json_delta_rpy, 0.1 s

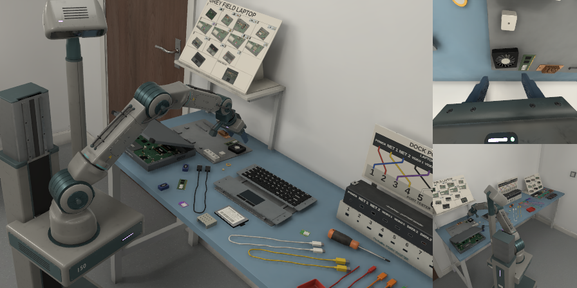R 203 732 71, 7 58 -81, -100 9 -2, 66. Base. Camera 1124 -801 1013, -49 73 -48, 80 59 8

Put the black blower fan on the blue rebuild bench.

{"arm": {"position": {"x": 0.0, "y": 1.9, "z": -1.3}, "rotation": {"roll": 0.5, "pitch": 0.1, "yaw": 0.0}}}
